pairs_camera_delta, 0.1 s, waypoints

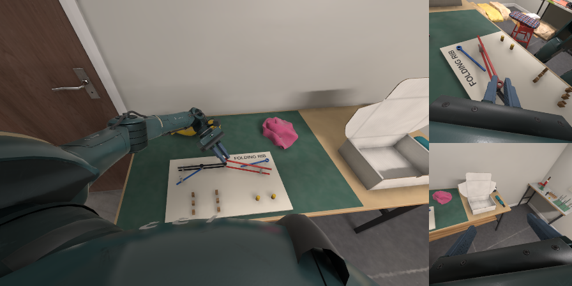R 602 153 -48, 46 -24 86, 87 -10 -49, 110. L 43 61 701, 61 79 6, -67 55 -49, 15. Base. Head 24 48. Camera 633, 0 -67 -75

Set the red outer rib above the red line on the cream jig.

R: position x=+0 y=+0 z=+0 | L: position x=+0 y=+3 z=+3 rotation rx=+0.1 ry=-0.2 rz=-0.2 grip=-15
